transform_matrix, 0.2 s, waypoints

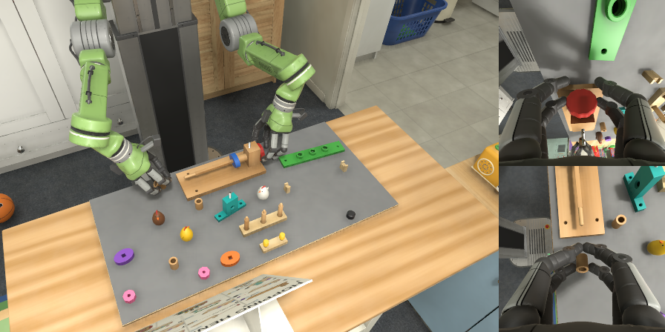R 447 -165 69, 3 48 -88, 100 -6 0, 0, tips 18 -4 146, 18 8 146, -18 17 146, -18 -16 146. L 451 143 52, 5 -32 -95, 100 -3 7, 36, tips 18 26 147, 18 -26 146, -18 -30 147, -18 30 147. Base. Camera 1131 -249 869, -59 30 -75, 43 90 2
right matrix: 0.052 0.998 0.026 0.447 0.878 -0.058 0.475 -0.165 0.476 -0.002 -0.880 0.069; gripper: 0.000; thumb: 0.018 -0.004 0.146; index: 0.018 0.008 0.146; middle: -0.018 0.017 0.146; ring: -0.018 -0.016 0.146
left matrix: 0.051 0.997 0.053 0.451 0.946 -0.031 -0.322 0.143 -0.319 0.067 -0.945 0.052; gripper: 0.036; thumb: 0.018 0.026 0.147; index: 0.018 -0.026 0.146; middle: -0.018 -0.030 0.147; ring: -0.018 0.030 0.147
base: 0.000 0.000 0.000

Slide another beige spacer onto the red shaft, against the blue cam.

right matrix: 0.031 0.999 0.027 0.450 0.590 -0.040 0.806 -0.153 0.807 -0.009 -0.591 0.074; thumb: 0.018 -0.001 0.145; index: 0.018 0.004 0.144; middle: -0.018 0.013 0.145; ring: -0.018 -0.012 0.145
left matrix: 0.049 0.998 0.047 0.451 0.944 -0.030 -0.329 0.143 -0.327 0.061 -0.943 0.052; index: 0.018 -0.026 0.147; middle: -0.018 0.010 0.130; ring: -0.018 -0.010 0.130
